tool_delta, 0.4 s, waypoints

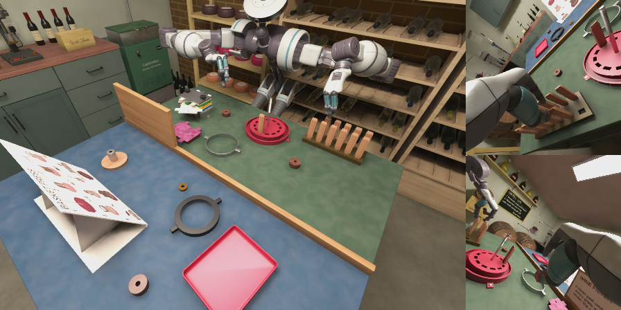R -34 465 1041, 23 70 -67, 22 -71 -67, 24, tips 21 27 153, 22 89 154, 8 54 93. L 429 505 834, 20 96 -20, 53 7 85, 8, tips 21 -38 154, 24 -79 154, 9 -54 93. Base. Camera 660, 1 67 74, 100 -1 0

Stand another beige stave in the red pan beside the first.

R500500500500500500499t500500500i500500500m500500500 L510502527500499500496t500495500i500502501m500500500 B500500500
